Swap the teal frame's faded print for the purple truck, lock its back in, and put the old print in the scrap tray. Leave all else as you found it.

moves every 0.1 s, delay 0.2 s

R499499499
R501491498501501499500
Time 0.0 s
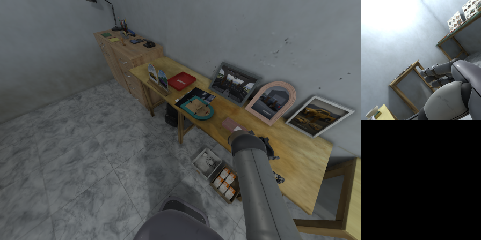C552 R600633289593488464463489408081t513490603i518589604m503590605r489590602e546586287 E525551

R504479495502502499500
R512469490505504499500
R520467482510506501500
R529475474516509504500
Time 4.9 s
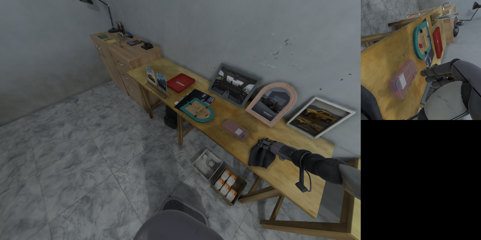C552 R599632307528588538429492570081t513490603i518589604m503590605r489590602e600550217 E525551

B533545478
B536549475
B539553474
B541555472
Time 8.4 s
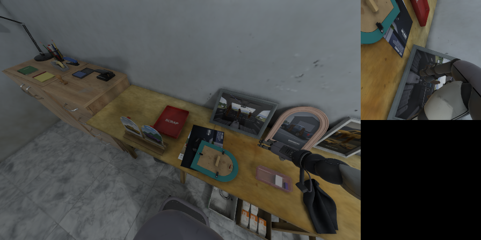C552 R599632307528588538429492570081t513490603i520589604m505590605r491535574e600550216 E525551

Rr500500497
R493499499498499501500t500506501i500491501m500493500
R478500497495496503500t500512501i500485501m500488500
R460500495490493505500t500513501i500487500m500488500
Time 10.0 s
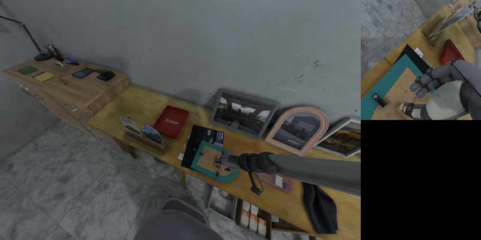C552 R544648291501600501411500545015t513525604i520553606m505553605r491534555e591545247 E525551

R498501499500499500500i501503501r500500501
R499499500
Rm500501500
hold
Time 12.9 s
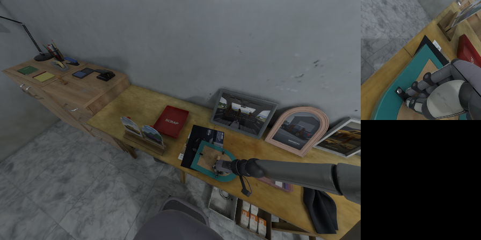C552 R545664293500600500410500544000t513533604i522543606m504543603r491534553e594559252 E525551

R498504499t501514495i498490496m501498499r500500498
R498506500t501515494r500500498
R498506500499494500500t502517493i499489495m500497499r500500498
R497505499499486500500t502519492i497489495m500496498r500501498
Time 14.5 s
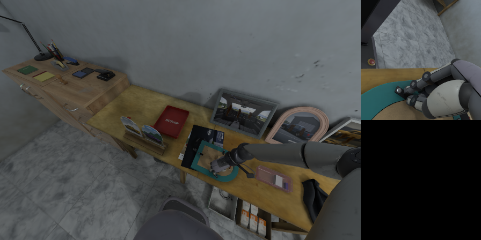C552 R542664293500600500404500472000t513535604i524543606m505541603r491536547e585561266 E525551

R499504498500475499500
R499504498500475499500
R500504498500475500500t502516493i492485493
R500504498500475500500
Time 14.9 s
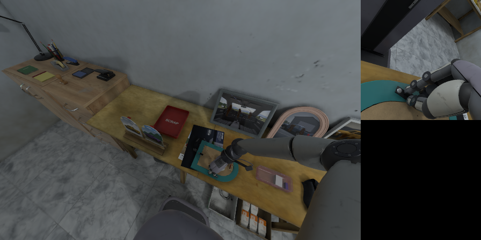C552 R541664292500600500416500446000t513535604i524543606m504541603r491536547e580561271 E525551

R500504498501475500500e483501513
R499504498501475500500
R499504498501475500500
R499504497500475500500
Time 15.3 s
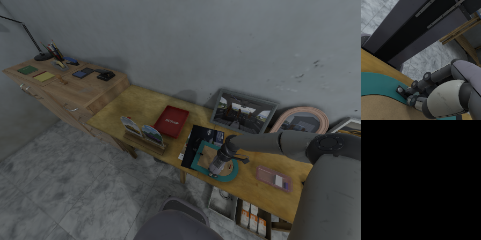C552 R540664292500600500435500424000t513535604i521544606m504541603r491536547e574561275 E525551

R499504497500475500500m501499500
R500505498500475499500
R500505498500481499500t501517493m500501501
hold
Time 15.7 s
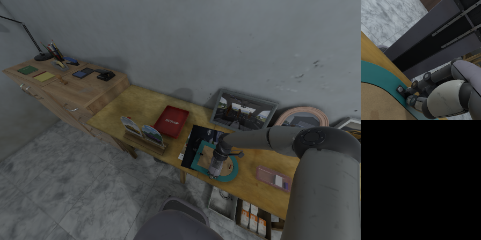C552 R539664291500600500459500409000t514535604i521545606m505540602r491536547e569561278 E525551

Rt500518492m500503502
hold
hold
R501501499500503500500t499511496i497490496m500501500
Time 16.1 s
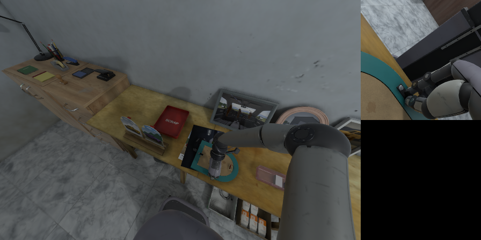C552 R539664290500600500471500404000t514534604i521545606m505540603r491536547e567561279 E525551

R501497499500507500500t500502500i499498500m500500499
R501494499t500499500i500501500m500501500
R502490501500505500500t500498500i500503500m500503501
R505486507501508500500t500497500i500503500m500504501
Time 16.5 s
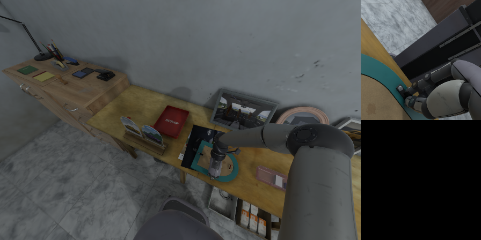C552 R539663290500600499466500406000t515532605i521546607m505540603r491536547e568560278 E525551

R509484515501514500500t500494500i501508499m500508501r500499501
R514486522500523500500t499495500i499506499m500508501r500499504
R516488526500531500500m500507501r500499504
R517492527500537500500t499499500i499501500r500499505
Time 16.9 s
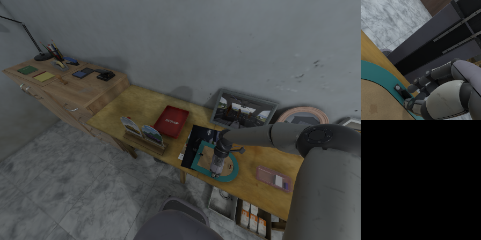C552 R542659294500600500452500412010t514527605i521552606m505548604r491535548e572558275 E525551

R516495526500540500500m501502501r500499504
R516497525500541500500t499500500m501501501r500499504
R515498524500541500500
R515499523500541500500m500501500
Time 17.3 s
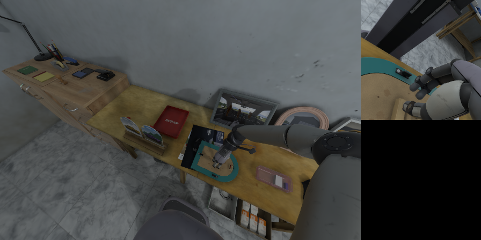C552 R548657303500600500418500443014t513526605i520553606m505552605r492534554e578559271 E525551

R514500522501542500500r500500501
R514500522501542500500
R513501522501541500500
R513502521500539500500
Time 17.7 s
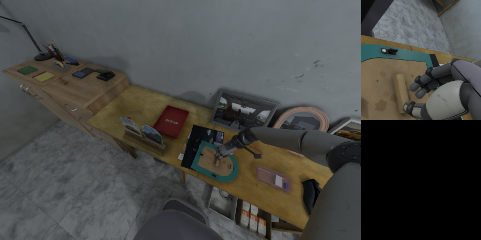C552 R553657312500600500401500489014t513526605i520553606m505553605r492534555e584560266 E525551

R512503519500537500500
R510503515500531500500
R506502511500523500500
R503501506500513499500
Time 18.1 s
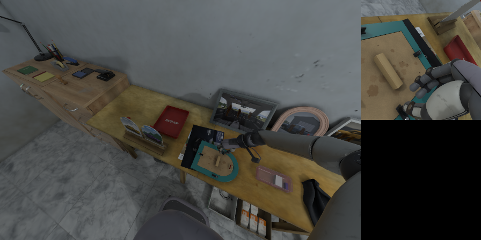C552 R557658318500600500406500534014t513526605i520553606m505553605r492534555e587561263 E525551

hold
hold
R499500500
hold
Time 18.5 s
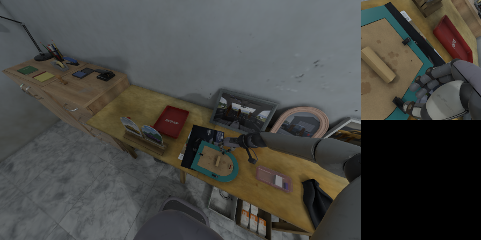C552 R559658320500600500410500544014t513526605i520553606m505553605r492534555e587560263 E525551

hold
R499504499
R498508498501499500500
R498511498
R498510498
R498509499
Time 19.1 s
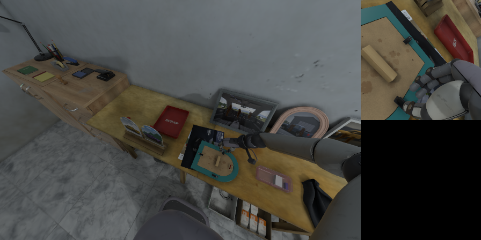C552 R558660320500600500410500544014t513526605i520553606m505553605r492534555e588562263 E525551

R499508500
hold
R499502500
hold
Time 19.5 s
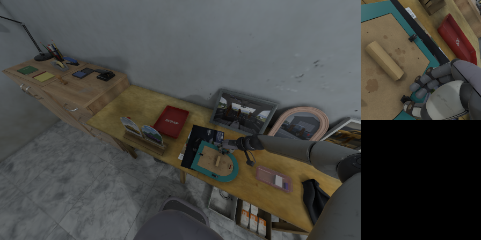C552 R558663319500600500410500544014t513526605i520553606m505553605r492534555e588565263 E525551

Rt500504500i500495500m500496500
Rt500505500i500494500m500495500
Rt500505500i500494500m500495500
Rt500505500i500493500m500495500
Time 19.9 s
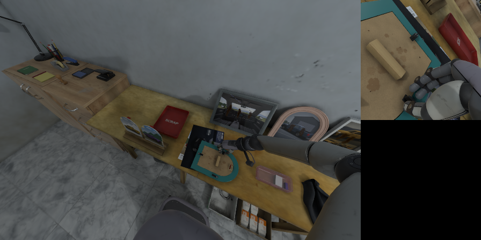C552 R558664320500600500410500544009t513529605i520550606m505550605r492534555e588565263 E525551

Rt500500499i500494500m500495500
Rt500499500m500495500
R499500500t500507498i499496498m500498499
R499502500t501515495i498494497m499497497r500500498
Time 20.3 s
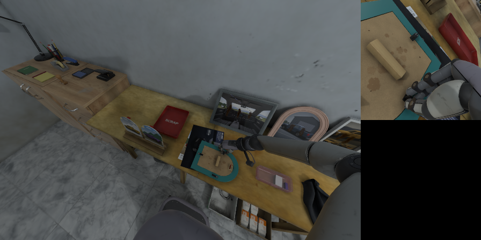C552 R558664320500600500410500544002t513530605i521544606m506544606r492534555e588565263 E525551

R500503500t502522491i497491496m499494495
R499504500i497491496r500500497
R498505500500501500500
R498505501500508500500t502519492r500500498
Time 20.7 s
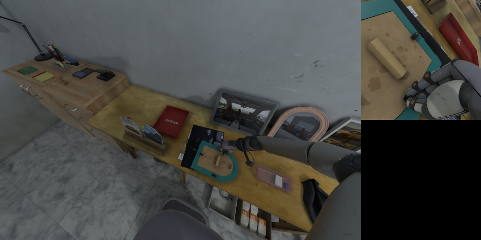C552 R558664320500600501410500544000t513533604i520543605m505544604r492534553e588565264 E525551

R497505501500516500500r500500498
R496505502499521500500r500500498
R496505503499524500500
R496505503499524500500r500500498
